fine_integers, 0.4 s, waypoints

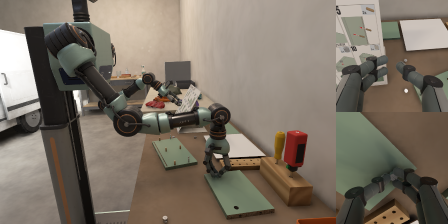R 567 -269 33, 0 0 -100, -76 65 0, 3, tips 0 -11 145, 12 10 146, -12 8 146. L 481 238 204, 73 -12 -67, -17 -99 -1, 13, tips 0 16 145, 12 -15 146, -12 -14 146. Base. Camera 355 -927 458, 5 97 -25, 100 -6 -4
56677,-26861,3289,13196,-28452,0,272,0,-1095,14527,1152,1009,14647,-1151,766,14645,48141,23837,20363,28114,-2507,12465,1333,0,1576,14517,1152,-1491,14606,-1152,-1443,14626,0,0,0

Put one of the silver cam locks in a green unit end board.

56674,-26845,3297,13200,-28452,-5,1225,0,-1533,14519,1152,1429,14658,-1151,1160,14648,48163,23815,20354,28126,-2512,12453,1377,0,1578,14512,1152,-1522,14612,-1151,-1452,14621,-3,6,-1
